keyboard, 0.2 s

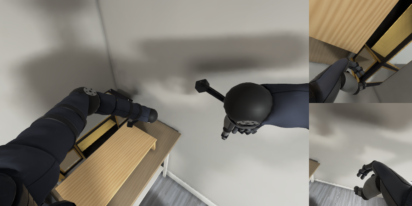R 232 362 257, 0 100 0, 77 0 64, 28, tips 15 25 124, 24 68 126, 6 68 125, -10 40 66, -21 40 60. L -162 591 594, -64 -7 77, 7 -100 -3, 20, tips 15 -30 125, 24 -66 126, 6 -64 126, -10 -40 66, -21 -39 60. Base. Head 20 43. Camera 759, 0 68 73, 100 0 0

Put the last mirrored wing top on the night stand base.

L> d13 r15 s15 x1
